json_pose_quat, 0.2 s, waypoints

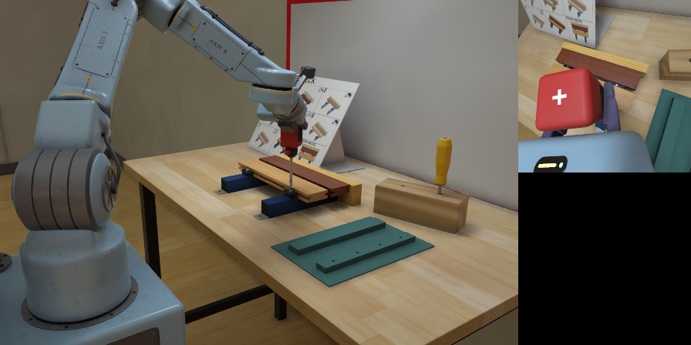R 602 154 211, 72 42 -55, 51 -86 0, 41. Base. Camera -52 -665 431, 52 80 -31, 84 -55 0
{"arm": {"position": [0.602, 0.154, 0.211], "rotation": [0.124, -0.850, -0.230, -0.456], "gripper": 0.041}, "base": [0.000, 0.000, 0.000]}

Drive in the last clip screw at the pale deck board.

{"arm": {"position": [0.602, 0.155, 0.206], "rotation": [0.124, -0.851, -0.230, -0.455], "gripper": 0.032}}
